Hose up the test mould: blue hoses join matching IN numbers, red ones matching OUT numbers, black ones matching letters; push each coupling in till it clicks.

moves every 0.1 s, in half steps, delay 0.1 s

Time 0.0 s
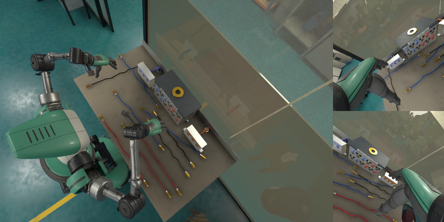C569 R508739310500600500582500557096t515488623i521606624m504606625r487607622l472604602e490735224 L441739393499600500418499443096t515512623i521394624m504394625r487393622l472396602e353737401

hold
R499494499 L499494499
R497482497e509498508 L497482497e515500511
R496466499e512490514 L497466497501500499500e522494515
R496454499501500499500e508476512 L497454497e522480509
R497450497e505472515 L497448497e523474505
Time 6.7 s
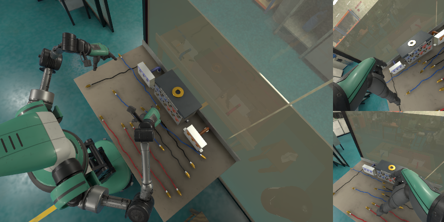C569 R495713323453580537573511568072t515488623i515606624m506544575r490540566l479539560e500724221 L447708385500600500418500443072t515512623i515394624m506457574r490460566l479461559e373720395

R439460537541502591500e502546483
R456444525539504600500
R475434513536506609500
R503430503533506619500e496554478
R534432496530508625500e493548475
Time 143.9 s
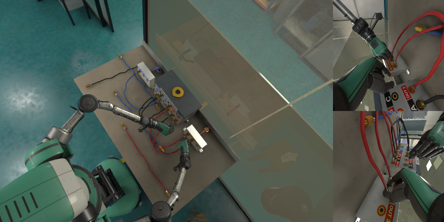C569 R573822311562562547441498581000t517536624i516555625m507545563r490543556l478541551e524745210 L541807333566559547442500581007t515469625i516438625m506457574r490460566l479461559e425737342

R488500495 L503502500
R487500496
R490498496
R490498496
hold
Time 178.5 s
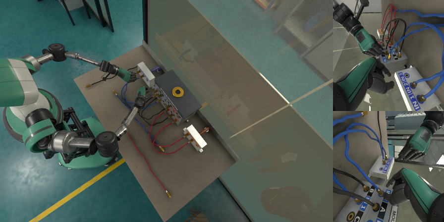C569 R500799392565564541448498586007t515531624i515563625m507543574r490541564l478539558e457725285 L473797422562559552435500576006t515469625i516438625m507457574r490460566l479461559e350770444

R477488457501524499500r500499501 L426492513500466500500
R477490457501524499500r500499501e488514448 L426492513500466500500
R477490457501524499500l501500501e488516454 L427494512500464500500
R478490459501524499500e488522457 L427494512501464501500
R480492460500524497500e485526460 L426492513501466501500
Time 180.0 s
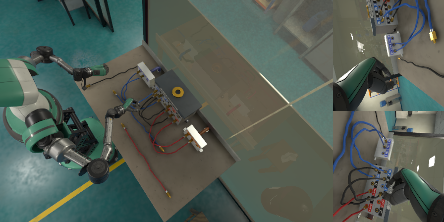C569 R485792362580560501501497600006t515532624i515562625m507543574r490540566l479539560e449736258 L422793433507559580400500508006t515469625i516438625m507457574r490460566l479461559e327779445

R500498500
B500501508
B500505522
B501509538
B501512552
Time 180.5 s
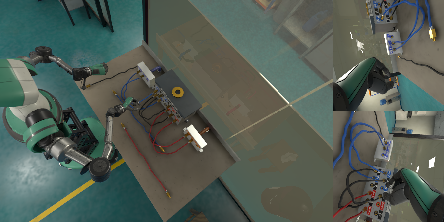C569 R484792366580560504498497600006t515532624i515562625m507543574r490540566l479539560e451736261 L419793435504559580400500505006t515469625i516438625m507457574r490460566l479461559e323779445

B501513562
B500515567
B500515567
B500514563
B501512555
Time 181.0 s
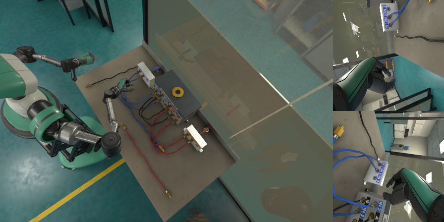C569 R469792403577560521475498597006t515532624i515562625m507543574r490540566l479539560e461736292 L390793455486559579402500483006t515469625i516438625m507457574r490460566l479461559e295779443

B501509543
B501506527
hold
hold
R503500500 B500500500
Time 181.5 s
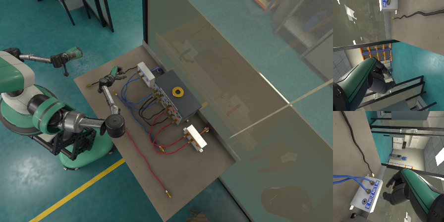C569 R456792423574560531462498593006t515532624i515562625m507543574r490540566l479539560e463736312 L370793464476560576405500470006t515469625i516438625m507457574r490460566l479461559e279779438

R508504521
R515510549500502500500
R523516575
R531520591500504500500
R536522595e490496594
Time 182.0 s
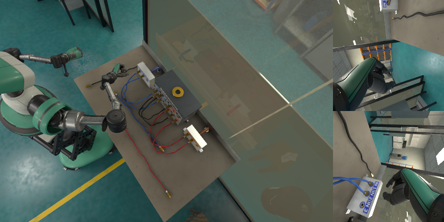C569 R460794432574560531463498593006t515532624i515562625m507543574r490540566l479539560e464735321 L371793463475559577405500469006t515469625i516438625m507457574r490460566l479461559e279779438

R534520596500502500500
R534522596500502500500
R533530595500504500500
R530540592e466526588
R528552585501502499500e460534583
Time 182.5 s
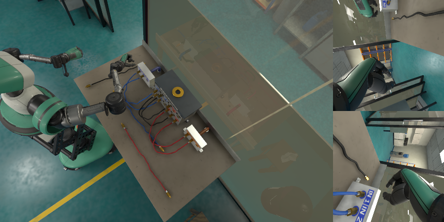C569 R470801457575560527467499594006t515532624i515562625m507543574r490540566l479539560e459737346 L371793463475559577405500469006t515469625i516438625m507457574r490460566l479461559e279778438

R523570567e459552568
R515582549e459562554
R510578528501500501500e465558538
R508560512
R506536503501500499500
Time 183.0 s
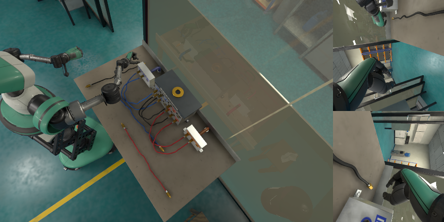C569 R476820474575561526469499595006t515532624i515562625m507543574r490540566l479539560e449750364 L371793464475559577405500469006t515469625i516438625m507457574r490460566l479461559e279779438

R503516500
R500504500
R500500500
hold
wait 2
R500516500
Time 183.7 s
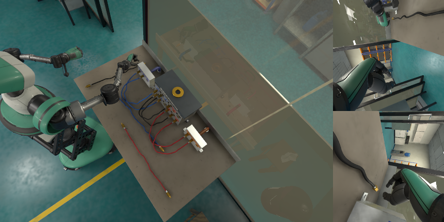C569 R477825474576560526469498595006t515532624i515562625m507543574r490540566l479539560e447754366 L371793463475559577405500469006t515469625i516438625m507457574r490460566l479461559e279779438

R500532503499500501500
R500542503
R500540503500502500500
R500536500
R501526501
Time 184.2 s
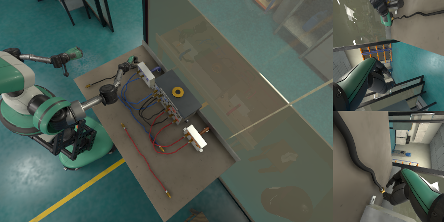C569 R477833475575561525469499595006t515532624i515562625m507543574r490540566l479539560e443760368 L371793463475559577405500469006t515469625i516438625m507457574r490460566l479461559e279779438

R507516501
R510508504
R510504504
R509502502
hold
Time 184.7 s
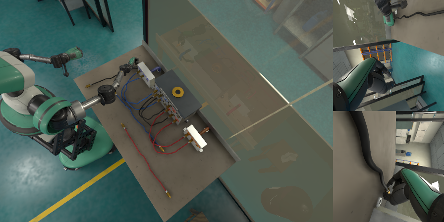C569 R479838476575561525470498595006t515532624i515562625m507543574r490540566l479539560e439764370 L371793463475559577405500469006t515469625i516438625m507457574r490460566l479461559e279779438

hold
hold
Rt500504500i500496500
hold
Rt500505500i500496500
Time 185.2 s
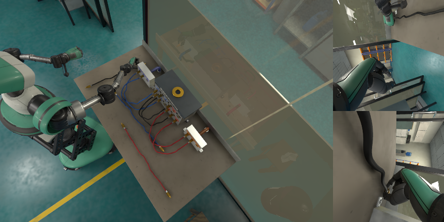C569 R479838476575561525469498595005t515532624i515562625m507543574r490540566l479539560e439764370 L371793463475559577405500469006t515469625i516438625m507457574r490460566l479461559e279779438

Rt501503499i501497499
Rt501507497i501492497m500500498r500500498l500500498
Rm500500497r500500497
Rt501506498m500500497l501500497
Rt501504499i501496499m500500497r500500497
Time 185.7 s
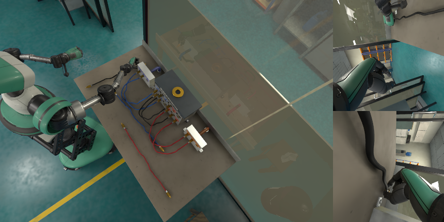C569 R479838476575561525469498595000t515536623i516558625m507544573r490540564l479539558e439764370 L371793463475559577405500469006t515469625i516438625m507457574r490460566l479461559e279779438

Rt500504499m500500497r500500497l500500498
Rm500500497r500500497l500500498
Rm500500497r500500497l500500498
R500490500
R497474500m500500497r500501498l500501498
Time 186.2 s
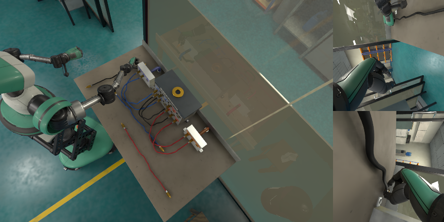C569 R479838476575561525469498595000t515536623i516558625m507544568r490540560l479540555e439764370 L371793463475559577405500469006t515469625i516438625m507457574r490460566l479461559e279779438

R493446499
R490416496e540430485
R484398494t500505499i500495499r499502499
R483394492t501507498i501494498m500501499l500501499
R480394490t501508498i501492497r499501499
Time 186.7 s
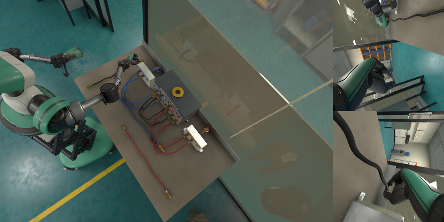C569 R477821475576560526469498595000t515536623i516558625m507544565r490541558l479541553e447751366 L371793463475559577405500469006t515469625i516438625m507457574r490460566l479461559e279779438

R480394487t501510497i501490497m500501498r500501498l500501499e523426475
R486402471t501511496i501489496l500500499e525430463
R499416448499498501500t501512496i502488496l500500499e533440443
R515440424e539458422
R531464409500498500500e539474403
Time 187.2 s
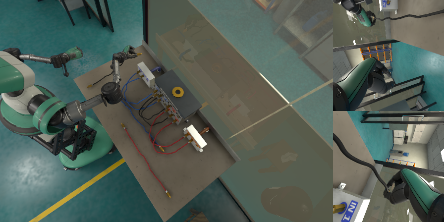C569 R473795468575561526468499595000t515536623i516557625m507545563r490543556l478542551e455733355 L371793464475560577405500469006t515469625i516438625m507457574r490460566l479461559e279779438

R531488398
R518498397500504500500
R499506397499512501500
R482508397499516499500
R468510401499520499500e507510433
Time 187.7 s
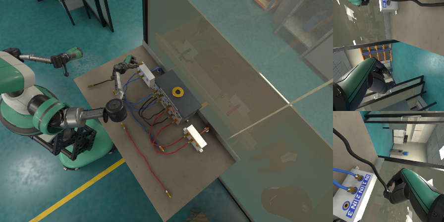C569 R477791442576561524471498596000t515536624i516557625m507545563r490543556l478542551e463731329 L371793463475559577405500469006t515469625i516438625m507457574r490460566l479461559e279778438

R460512404500522500500e503506443
R455512407500524500500
R450512409500526500500
R452512422499524501500
R462510441497518500500
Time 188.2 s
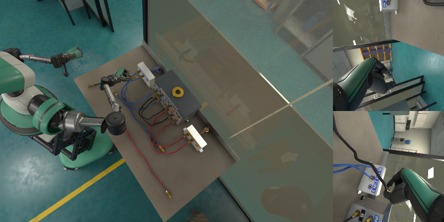C569 R466794415579561509490498599000t515536624i516557625m507545563r490543556l478542551e463735314 L371793463475559577405500469006t515469625i516438625m507457574r490460566l479461559e279779438

R476506462499512499500
hold
R497502497t501510497i502490497
Rt501506498i501494498
Rt500505499i500496499
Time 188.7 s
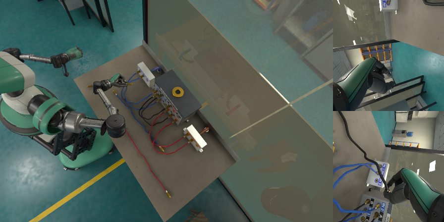C569 R460795406580561502499498600000t515536624i516557625m507545563r490543556l478542551e463736313 L371793463475559577405500469006t515469625i516438625m507457574r490460566l479461559e279779438

Rm500500501r500500501l501500501
B499499499
Ri501494498m500499502 B497494494
B494487485
B490480476
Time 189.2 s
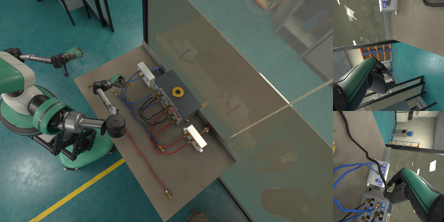C569 R460795405580560501500499600000t515536624i516558625m507545564r490543557l479542552e464736311 L372793463476560577405500470006t515469625i516438625m507457574r490460566l479461559e280779438

B486473469
B483467462
B481463457
B479461453
B478459452
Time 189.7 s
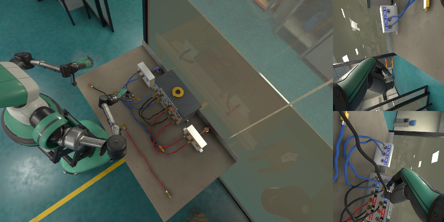C569 R476795374579561491512499599000t515536624i516558625m507544565r490543557l479542552e467736281 L395793443486560579402500482006t515469625i516438625m507457574r490460566l479461559e300779429

B478459451
B478460453
B480463456
B482467461
B485472466
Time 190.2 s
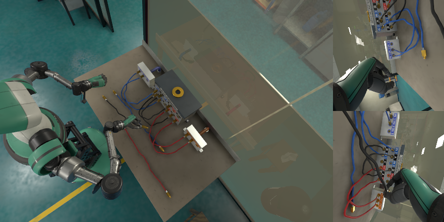C569 R490795327576561477530498595000t515536624i516558625m507544565r490543557l479542552e465736238 L423793409500559581400500500006t515469625i516438625m507457574r490460566l479461559e327779413

B489477474
B493484482
B496492491
hold
hold
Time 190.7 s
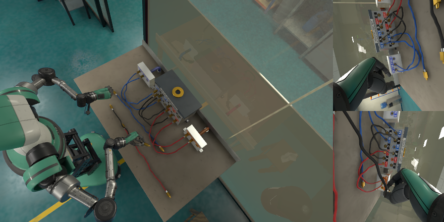C569 R494795304574561471538498593000t515536624i516558625m507544565r490543557l479542552e461736217 L434793391507559580400500509006t515469625i516438625m507457574r490460566l479461559e339779404

hold
hold
hold
hold
hold
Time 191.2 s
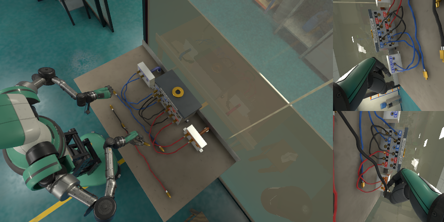C569 R494795305574561471538499593000t515536624i516558625m507544565r490543557l479542552e461736217 L434793392507559580400500509006t515469625i516438625m507457574r490460566l479461559e339779404

hold
L500498503
L508486510
L522458523e520478510
L536428538501500501500e535462518
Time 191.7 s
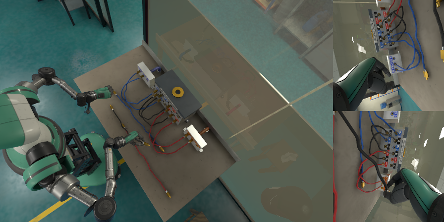C569 R494795305574561471538499593000t515536624i516558625m507544565r490543557l479542552e461736217 L434792393507559580400500509006t515469625i516438625m507457574r490460566l479461559e340778404

L536414544e536456519
L529424534e529462516
L515454519e516476509
L503482506500500497500
hold
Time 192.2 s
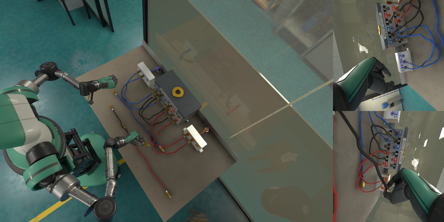C569 R494795305574561471538499593000t515536624i516558625m507544565r490543557l479542552e461736217 L442774401507559580400499509006t515469625i516438625m507457574r490460566l479461559e347769408

hold
hold
hold
R500520500 L500504497501498501500
R500540500 L499512489501494501500
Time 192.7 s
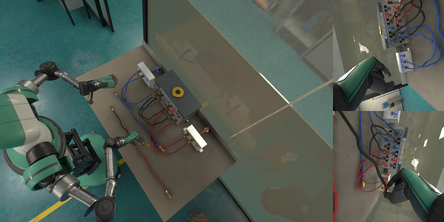C569 R494795305574560471538498593000t515536624i516558625m507544565r490543557l479542552e461736217 L442774401507559581400500509006t515469625i516438625m507457574r490460566l479461559e347769408

R499540499 L497536468500482500500
R500526500 L494562444500472500500
R500518500 L494572432500466500500
R499514499 L494572432500466500500
R499512499 L493572437500468500500
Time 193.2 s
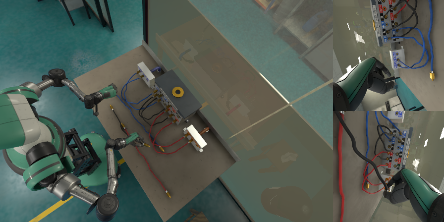C569 R494804305574561470538499592000t515536624i516558625m507544565r490543557l479542552e462739219 L440788389489559580401500487006t515469625i516438625m507457574r490460566l479461559e357776401

R499510501e499512499 L493570442500470500500e538558429
R499512501 L493574445500470500500e516588399
R500516500 L495580446500472500500e500592384
R500520500 L495588455501478501500e490568401
R499522499 L497590468501486501500e488540435
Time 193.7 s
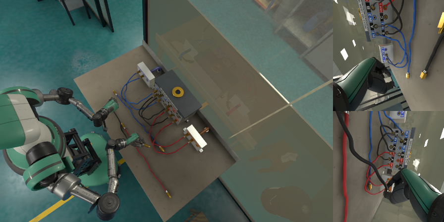C569 R494808305574561470538499592000t515536624i516558625m507544565r490543557l479542552e463741220 L437808374467559573409499460006t515469625i516438625m507457574r490460566l479461559e364795378

R497522500 L496582483500492500500
R499518501 L497564497
R500510503 L497540503
R500504500 L499518501500500500500
hold
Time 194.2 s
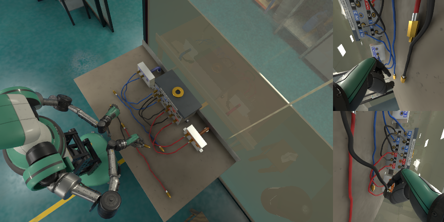C569 R494812305574561470538499592000t515536624i516558625m507544565r490543557l479542552e463743222 L437825371463559572411499455006t515469625i516438625m507457574r490460566l479461559e360802368

R499500499 L500500500
hold
hold
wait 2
L499516499
L499532499
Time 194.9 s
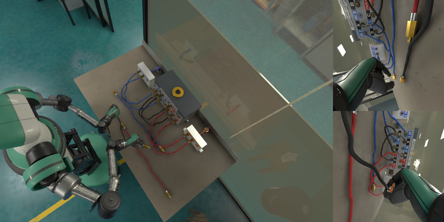C569 R494813305574561470538499592000t515536624i516558625m507544565r490543557l479542552e463743222 L437826371463559572411499454006t515469625i516438625m507457574r490460566l479461559e360802368

L499540499499502499500
L499538499
L499534501
L499526501
L496516507
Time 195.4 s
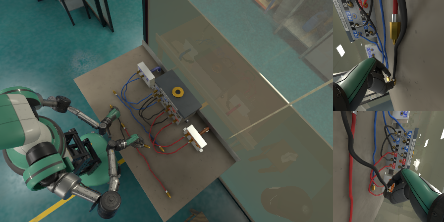C569 R494813305574561470538499592000t515536624i516558625m507544565r490543557l479542552e463743222 L436835371463559572411499455006t515469625i516438625m507457574r490460566l479461559e358803366

L494508513
L494504513
L493502510
hold
Li499499500
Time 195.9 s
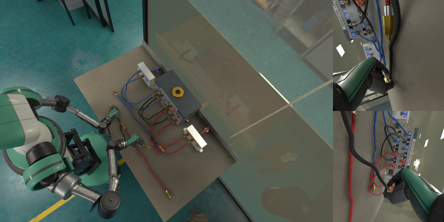C569 R494813304574561470538499592000t515536624i516558625m507544565r490543557l479542552e463743222 L435838373464559572411500455006t515469624i516438625m507457574r490460566l479461559e356804368

hold
Lt500495500i500504500
hold
Lt500494500
Lt500495500i501506500
Lt500495500i501506500
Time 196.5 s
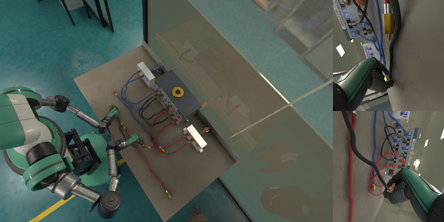C569 R494813304574561470538499592000t515536624i516558625m507544565r490543557l479542552e463743222 L435838373464559572411500455001t515464625i515439626m507457574r490460566l479461559e356804368

Lt501497499i501504499
Lt501488496i502513496m500500498r500500498l500499499
Lt502482494i503518493m500500497r500500497l501500497
Lt502482494i504519493m500500497l501500497
Li503519493m500500497r500500497l501499497
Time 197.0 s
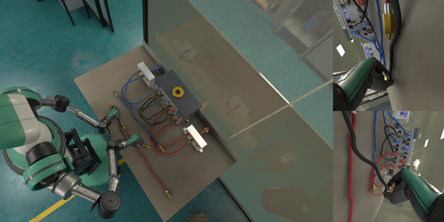C569 R494813305574561470538499592000t515536624i516558625m507544565r490543557l479542552e463743222 L435838373464559572411500455000t515462625i516441626m507457572r490460564l479461558e356804368

Lm500500497r500500497l501500498
Lm500500497r500500497l500500498
Lm500500497r500500497l500500498
R499490501 L500492500
R496476504500498500500 L503474500499502501500m500500497r500499497l500499498
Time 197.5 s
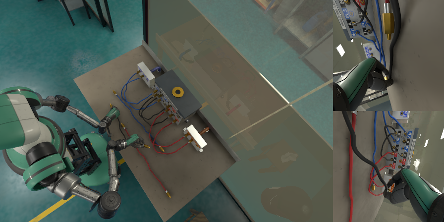C569 R494813304574561470538499592000t515536624i516558625m507544565r490543557l479542552e463743222 L435838373464559572411500455000t515461625i515441626m507456568r490460560l479460554e356804368

R494460513500492500500 L511446499500510500500t502485495i503517494m500500497l500499498
R493450526500484500500 L523420499500520500500t501489497i502512496m500500497e510482531
R492448536500478500500 L530406503500528500500t501491497i502511497m500499498r500499499l500499499e511476542
R492458541500476500500 L533410508500534500500t501489497i502513497r499498500
R494470543500474500500 L533420511500538500500t501488496i502514496r499498499
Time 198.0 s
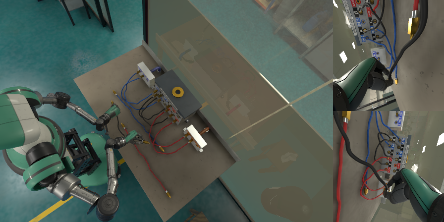C569 R493804309576561477530498595000t515536624i516558625m507544565r490543557l479542552e462740219 L439825373471559575406499465000t515462625i516441626m507456564r490459557l478459552e358800374

R495478544500472500500 L533426514500538500500t501486496i502515495
R496484543500472500500t501507498r500500501 L533430514500536500500t502483494i503517494
R498486541500472500500t501508498i501492498m500501499r499500500 L533434514500536500500t502482494i503518494
R499490537500476500500t501510497i502491497r500500499 L529444513500534500500t502481493i504519493
R499492528500482500500t501511497i502489496m500501498l500500499 L523458510500526500500i503519493m500500499
